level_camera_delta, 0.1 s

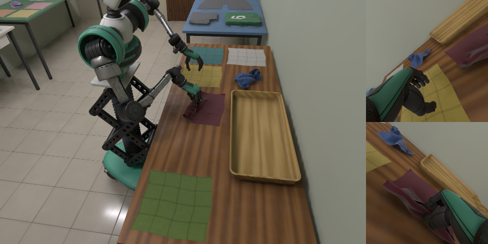R 41 860 1164, 8 100 -1, 98 -8 -15, 0, tips 16 41 123, 21 54 125, 4 53 124, -13 52 122, -28 53 109. L 46 802 1431, 9 100 -1, -99 9 15, 50, tips 15 -14 124, 21 -79 125, 4 -79 125, -12 -80 122, -28 -82 109. Base. Camera 1680, -2 66 75, 100 3 0

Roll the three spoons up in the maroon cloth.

R499497500502500515500t501512496i499491497m500498499r500499500l500500500 L500500500500500500501t500500500i500500500m500500500r500500500l500500500
